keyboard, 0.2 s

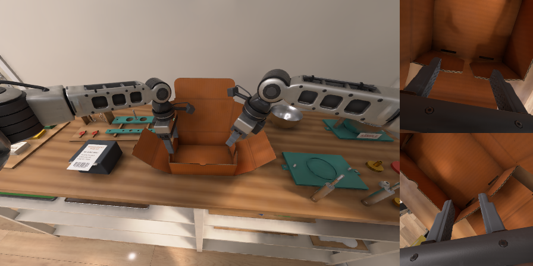R 111 336 346, -28 95 15, 55 3 83, 36. L -101 390 381, 9 100 -1, -7 -1 -100, 73. Base. Head 0 42. Camera 481, 0 67 74, 100 0 0

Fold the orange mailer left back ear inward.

R> d46 r7 w6 e11 j7 x12
